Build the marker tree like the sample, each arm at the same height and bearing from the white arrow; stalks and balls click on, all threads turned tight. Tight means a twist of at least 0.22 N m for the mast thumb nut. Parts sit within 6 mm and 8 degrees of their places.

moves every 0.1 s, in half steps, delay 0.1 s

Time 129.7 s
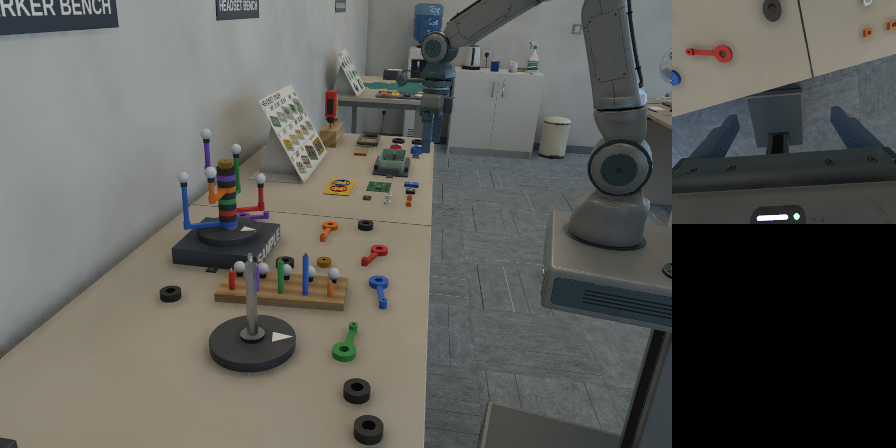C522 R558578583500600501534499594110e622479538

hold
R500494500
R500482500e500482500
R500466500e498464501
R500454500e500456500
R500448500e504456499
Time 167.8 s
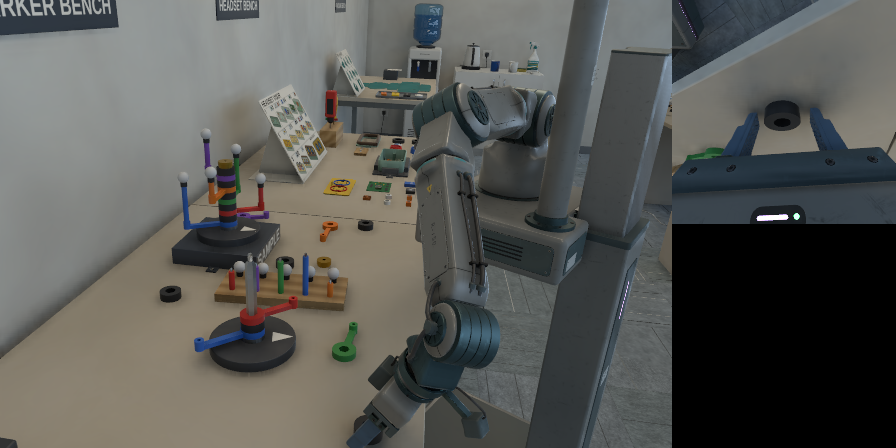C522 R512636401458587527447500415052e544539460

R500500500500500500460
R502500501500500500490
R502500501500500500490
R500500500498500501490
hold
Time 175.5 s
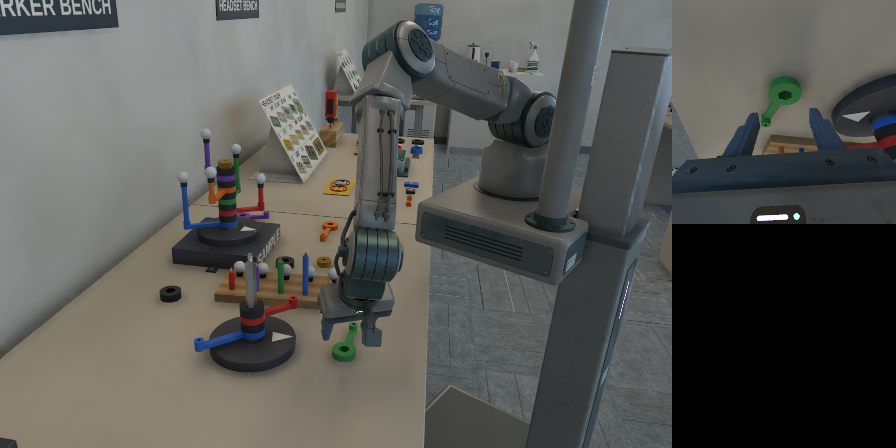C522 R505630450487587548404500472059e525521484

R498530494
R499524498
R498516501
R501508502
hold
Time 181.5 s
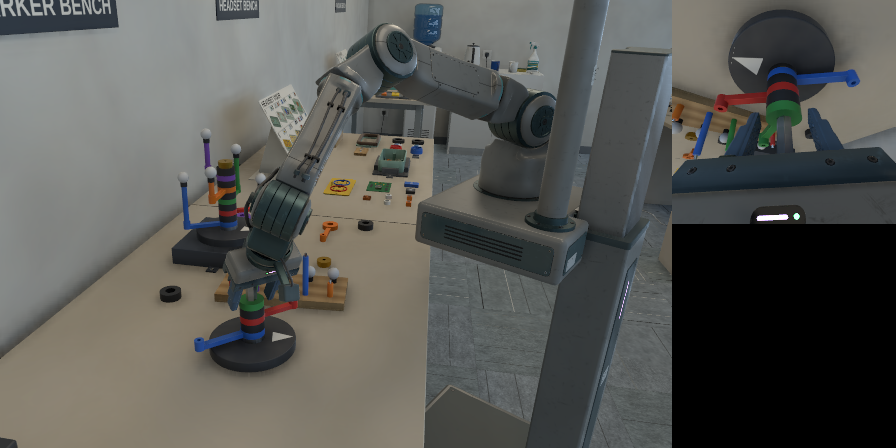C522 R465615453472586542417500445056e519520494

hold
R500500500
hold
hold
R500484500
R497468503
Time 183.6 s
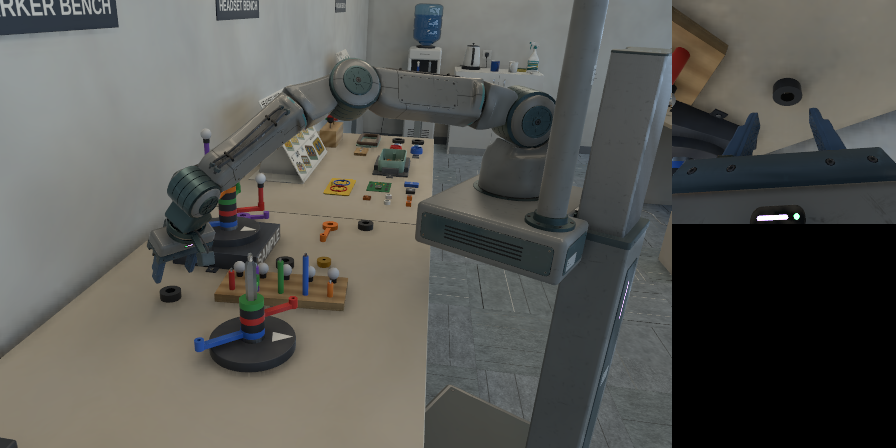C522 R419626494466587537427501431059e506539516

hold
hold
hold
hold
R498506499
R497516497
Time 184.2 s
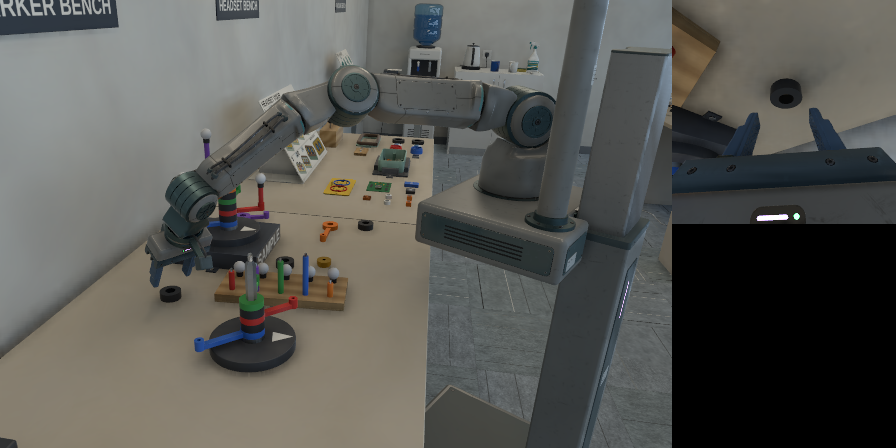C522 R418628495465587536428500431059e506540516

R497528497
R495534497
R497532497e501534498
R499522498
R501510502
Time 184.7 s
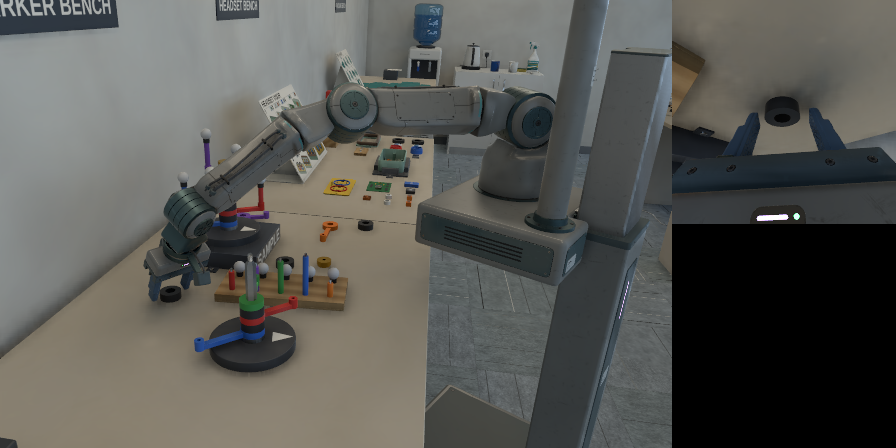C522 R417635494466587536428501431059e506548514

hold
hold
R500500500498500501460
R500500500498500501460
R500498500500500500460
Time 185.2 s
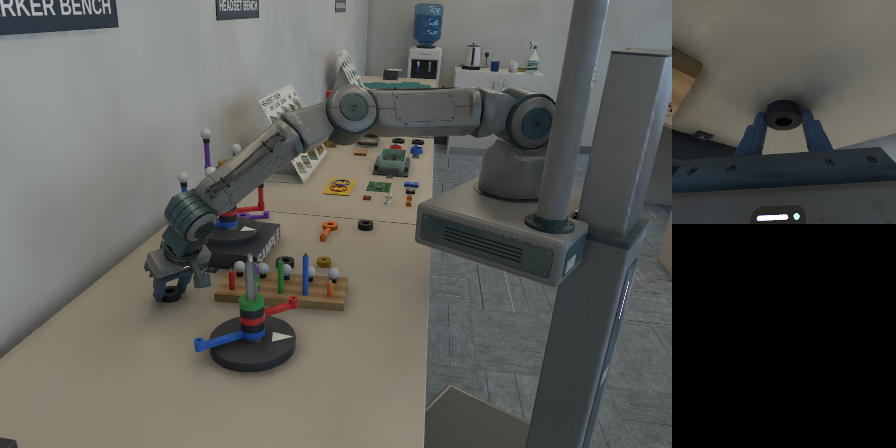C522 R417636494465587536428500431039e505548514

hold
hold
hold
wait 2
R502490499
R504478499
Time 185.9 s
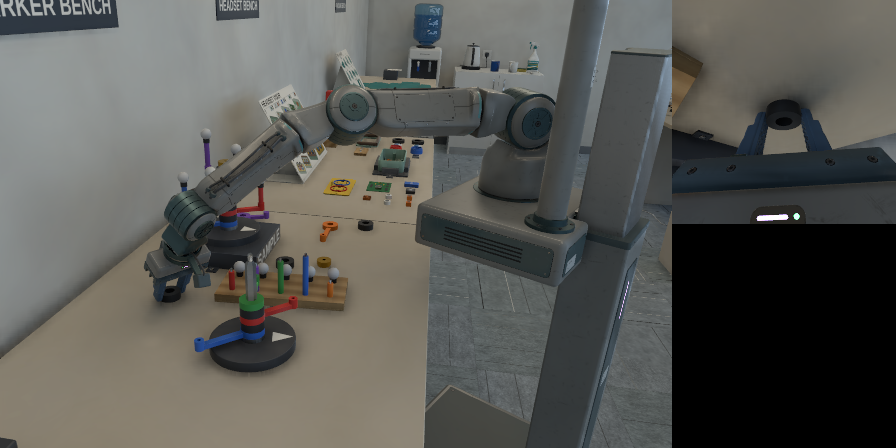C522 R417635494466587536428500431039e505547514

R512458492500502500500
R525438480500504500500
R542420465500506500500
R557412454500506500500
R567410445500508500500e522414491
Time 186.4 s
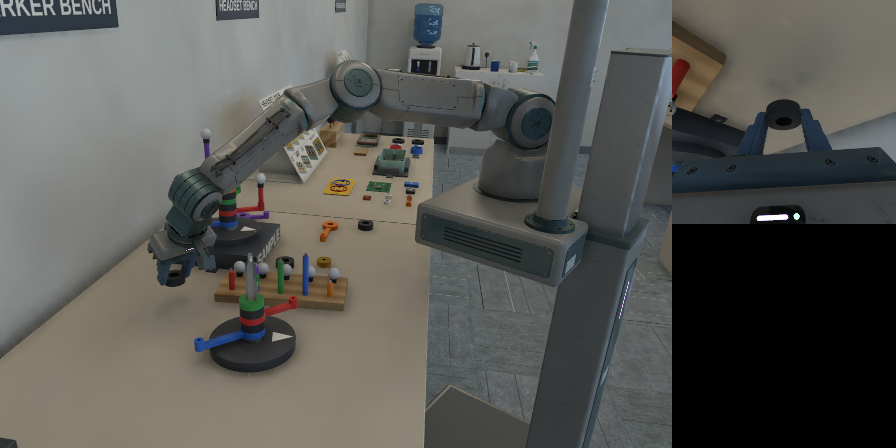C522 R424620488466587537426499433039e508529514

R573412438502510499500
R577416437501510498500
R580422432499510498500
R584428431500510500500
R585434429502510499500
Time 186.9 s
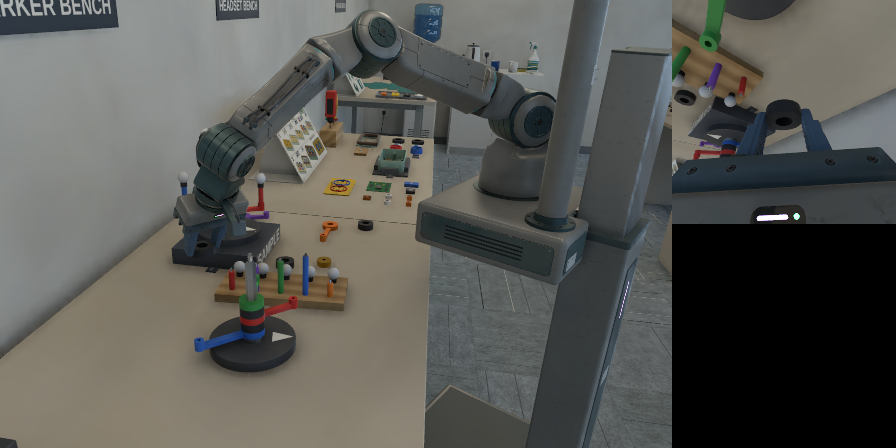C522 R444597471469587539421499439039e517510507

R583446429502510499500e530470466
R575460436499508498500
R555480454499506498500
R537494470500504500500
R518504484
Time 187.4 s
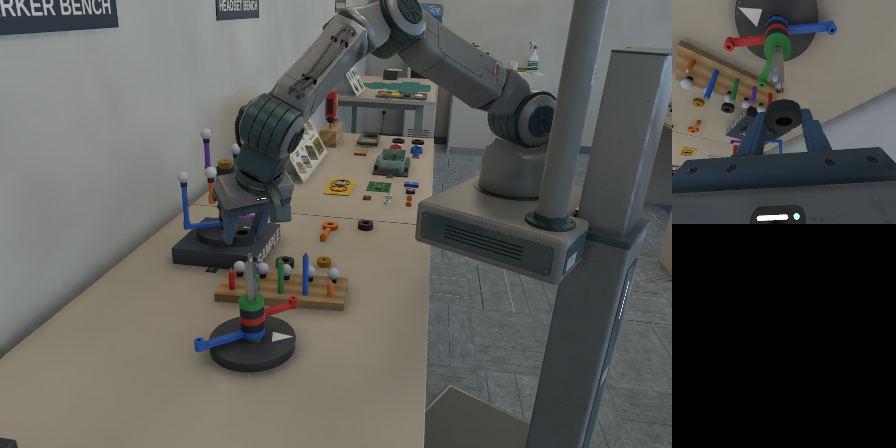C522 R464587455472587542417500445039e523505500

R505506496500502500500
R501506502
hold
R500500500
hold
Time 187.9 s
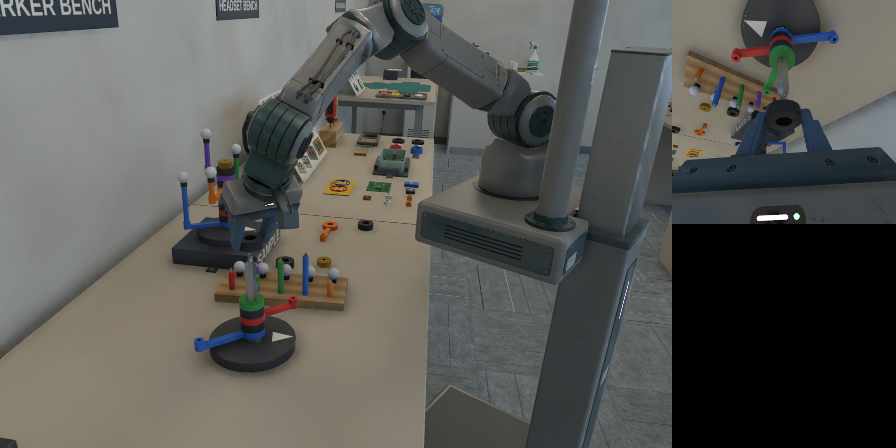C522 R465588453473587542416500446039e523505499

hold
R500502500
R500508500
R500514500
R500520500
R500526500
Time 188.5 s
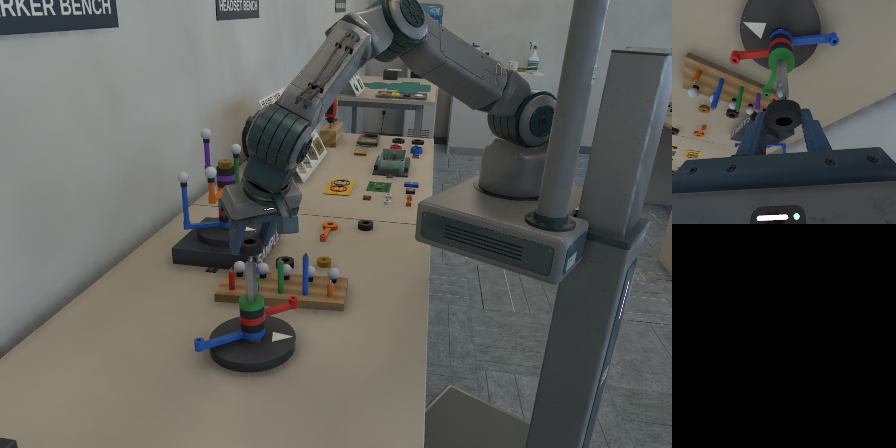C522 R465591453473587542416500446039e523507498

R500532500
R500536500
R500540500
R501552502
R501560502
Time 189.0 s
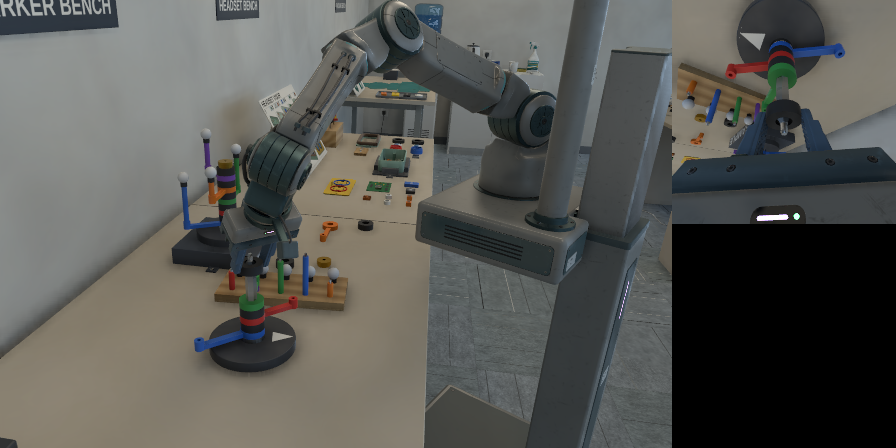C522 R465602453473587542416500446039e521512497

R501554502
R500542500
R500526500
R500512500
hold
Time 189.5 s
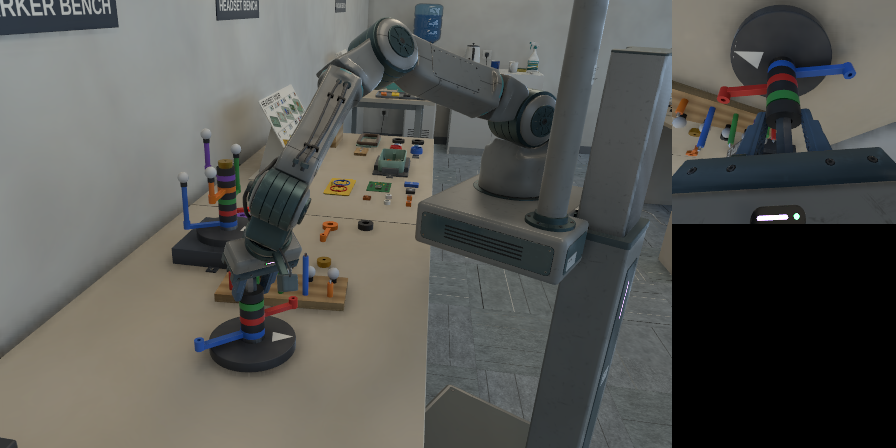C522 R465612453473587542416500446039e519518495

hold
R500500500
hold
hold
hold
R500500500500500500517
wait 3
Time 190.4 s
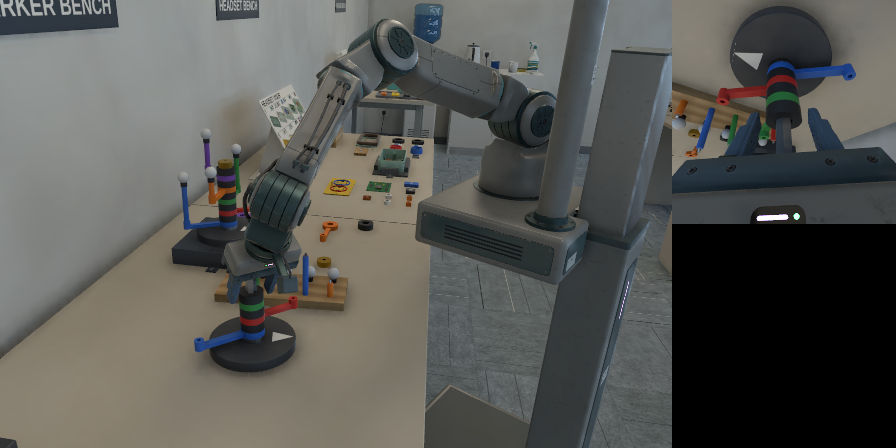C522 R465612453473587542416500446056e519518495

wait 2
R501484502
R501464502
R500436500
R501414504e510456520
R506410519499502498500
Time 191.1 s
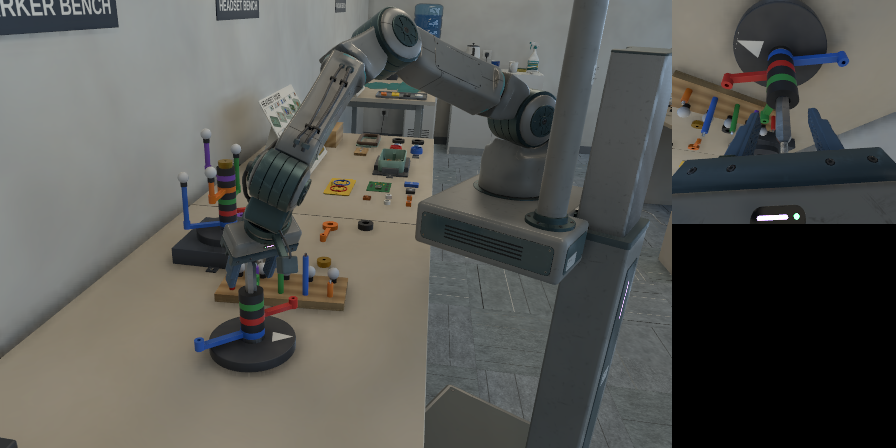C522 R465599453473587542416500446056e521511497

R510422539497506497497
R515450564493512496500
R523480591490516495500
R526504609489520493500
R529516617488522493496
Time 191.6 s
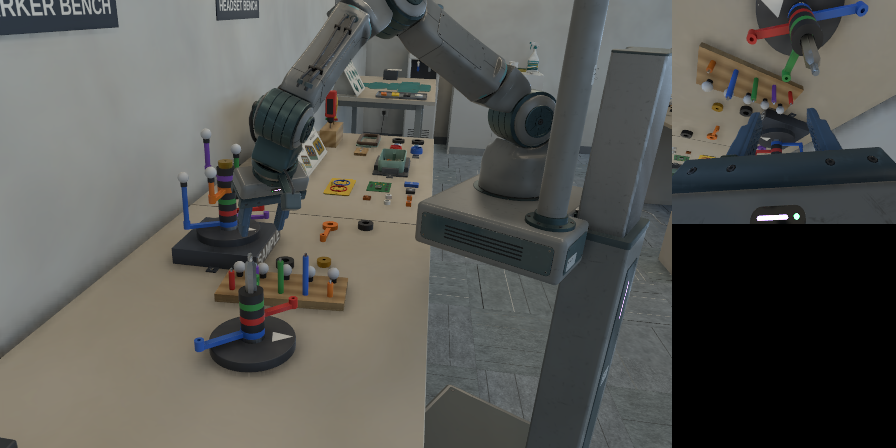C522 R469588473481590538410500456053e524495515

R531524618488520493500e511460593
R532526620488520493500e512466590
R529528619488522495500e517472585
R529530617486522496496
R530534616486520496500
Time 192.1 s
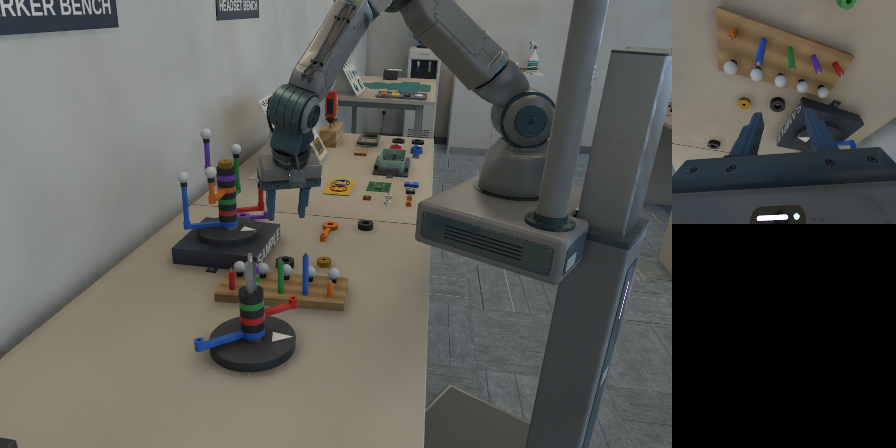C522 R477596506492595529403499474045e528485539

R530536616488520495500
R530538614489520497500
R527538613487520498496
R527540613485520498500
R527544613487520500500
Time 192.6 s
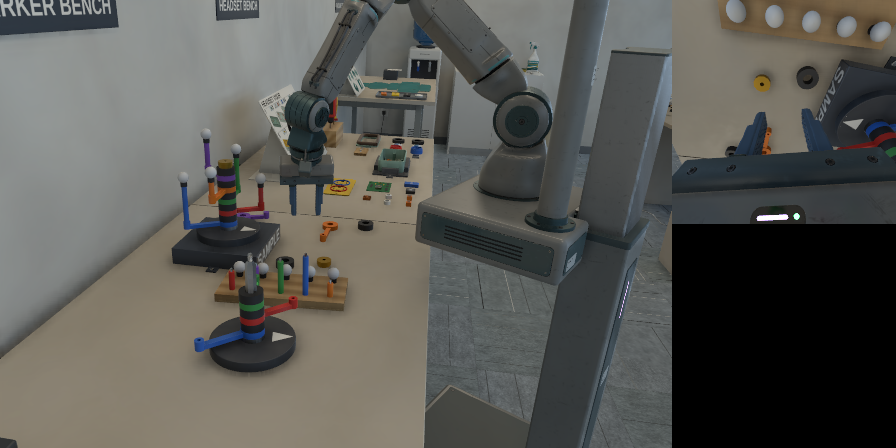C522 R485607537498598518400500492041e533483559

R529546610487518500500
R529548610487518500496
R527550611487520500500e517528587
R526552607488518502500e520536588
R523550598488516502500
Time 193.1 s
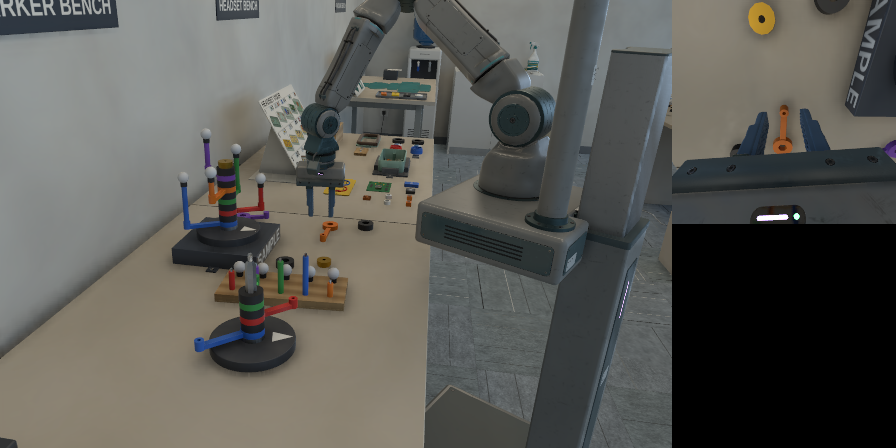C522 R492621568501600506401500510037e538489581

R521544584490514501500
R514530561494512502500
R510518539496508501497
R505508517
hold
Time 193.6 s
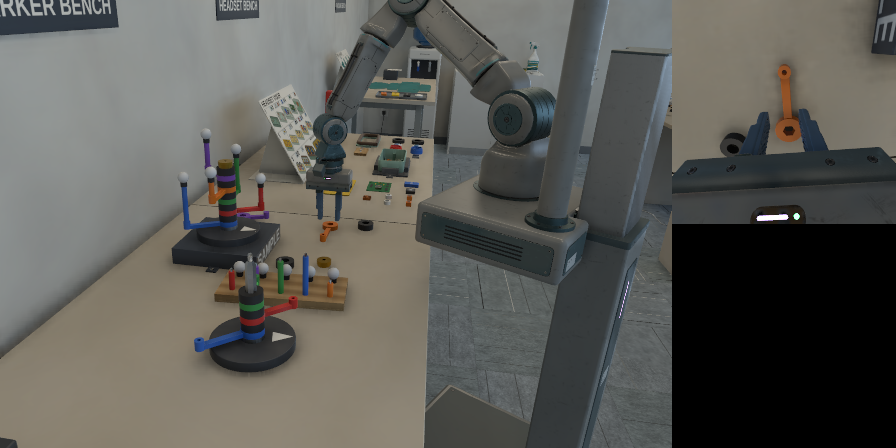C522 R496628583500600500402500519034e542496594

hold
R499500498
hold
R500500500
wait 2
R498508499
R495518497
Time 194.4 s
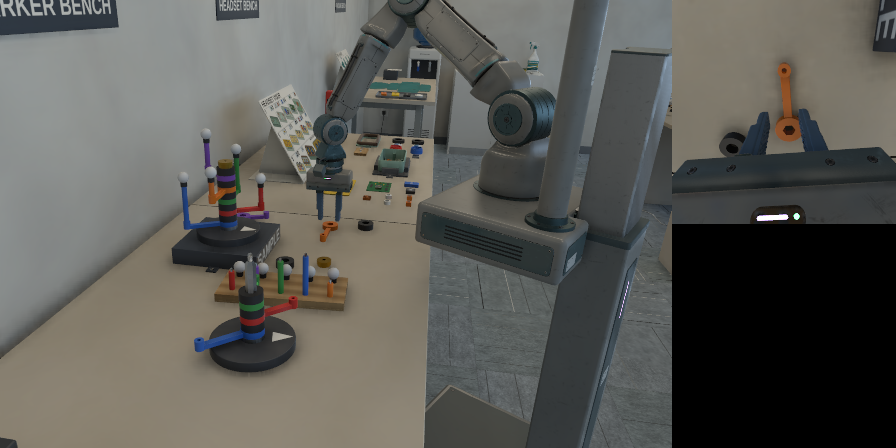C522 R496628583500600500402500519034e542496594

R493530498
R496538499
R498534499
R499524498
R500512500
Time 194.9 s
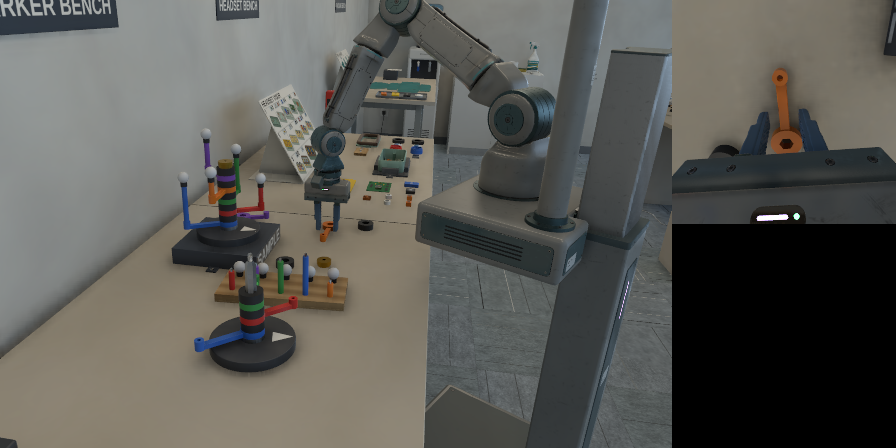C522 R494637582500600500402500519034e536502593

hold
hold
R500500500500500500466
hold
hold
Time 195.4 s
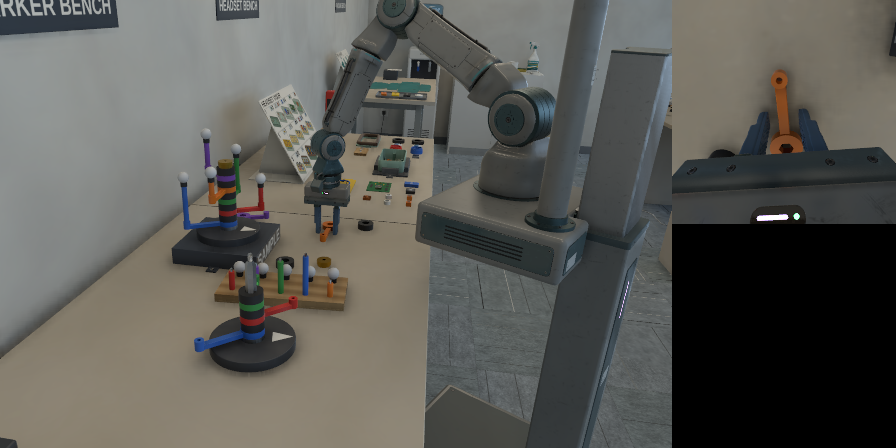C522 R495638582500600500402500519011e536502593

hold
hold
hold
R500490500
R499480496
R496466480
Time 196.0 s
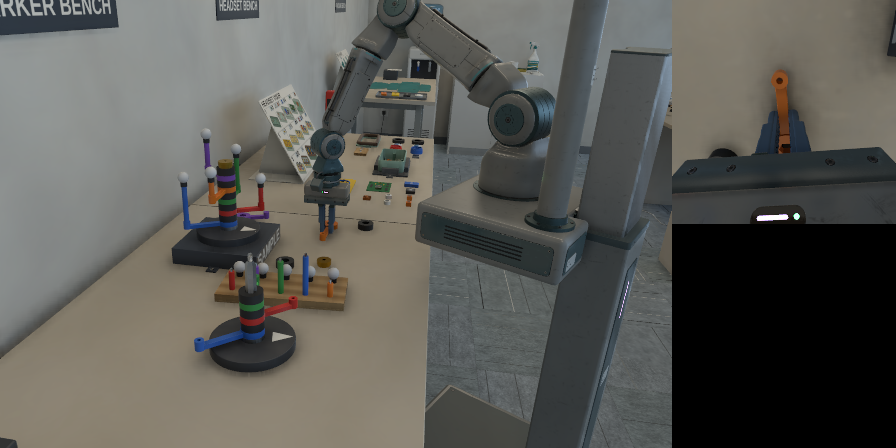C522 R494636582500600500402500519011e536502593

R492452461500498500500
R486444431500496500500
R481442408500496500500
R479444394500494500500
R477446388500494500500
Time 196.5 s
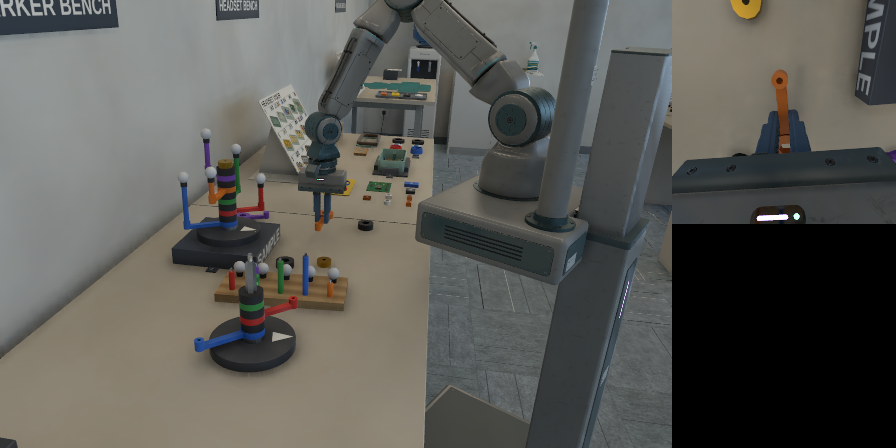C522 R490621562500600500401500516011e537491581

R476448386500494500500
R476450384500494500500
R473452383500494500500
R473454383500494500500
R475456382500492500500e479500450
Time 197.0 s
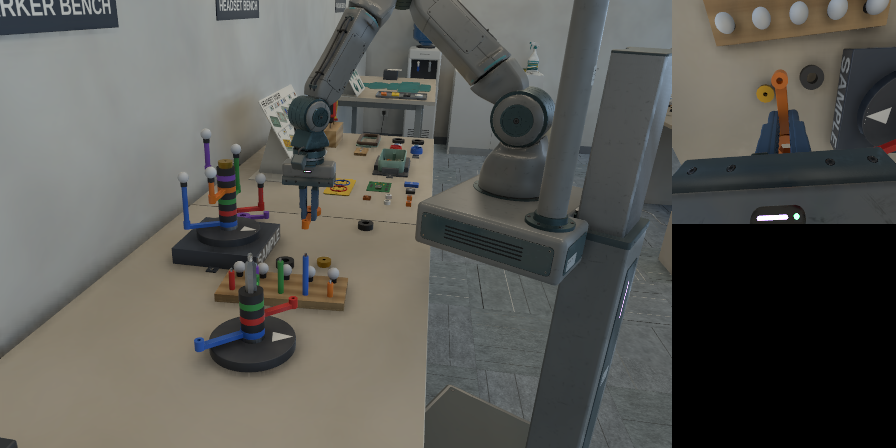C522 R484608529500600500401500510011e533485564

R475458380500492500500e476504449
R475462380500494500500
R474462378500494500500
R474464378498492501500
R474466378498492501500
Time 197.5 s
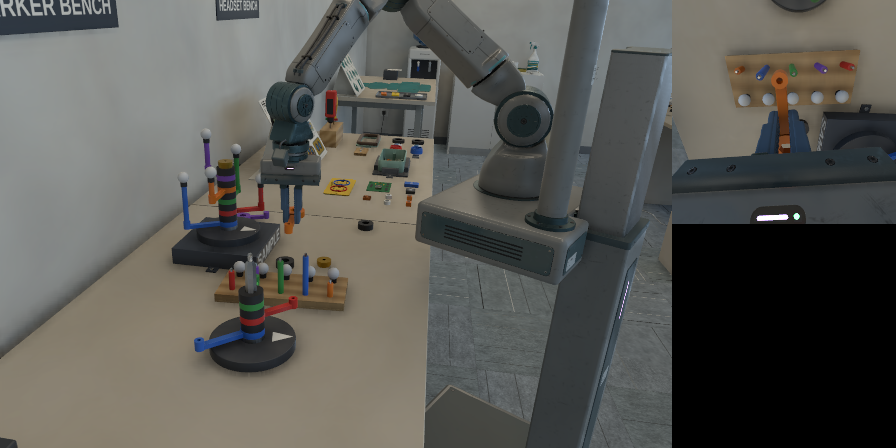C522 R477597499500600501400500504011e528486551

R474468378500494500500
R474470376500494500500
R473474374500494500500
R474478378500494500500
R476482384499492502500
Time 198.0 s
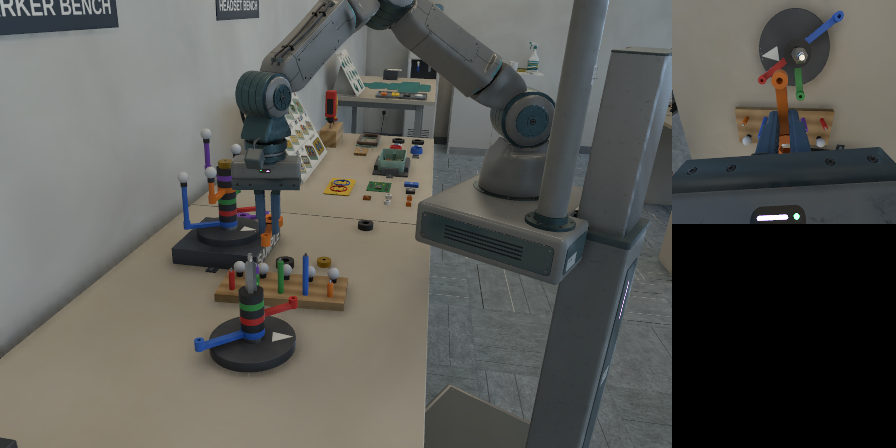C522 R470589462501600500400501498011e519497526

R477488396499494502500
R483498424501496502500
R490506453
R496508478498498501500
R499506496
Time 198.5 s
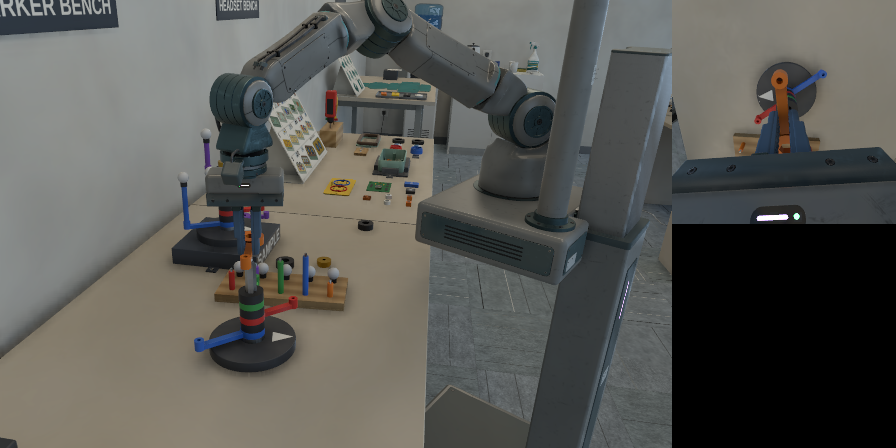C522 R466589444500600500400500494011e517506511

hold
hold
hold
R499504498
R499508496
R501516496
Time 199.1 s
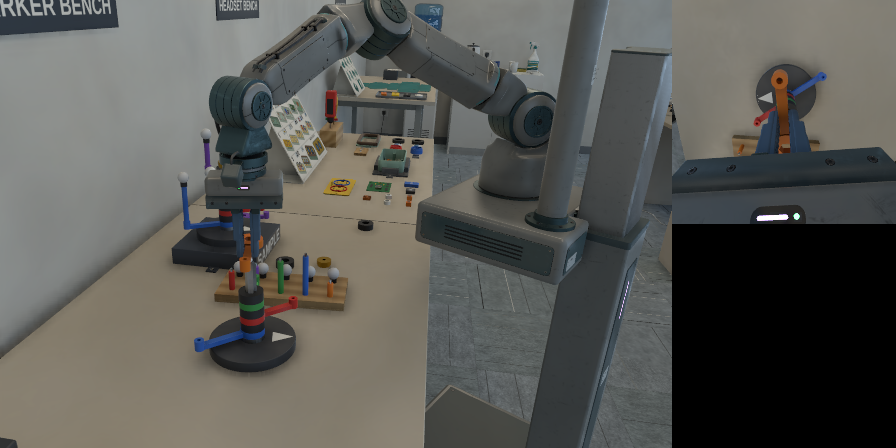C522 R466590444500600500400500494011e517507511

R501524496
R501530496
R499534498500502500500e491522498
R500542500e489524499
R501548502e491522497
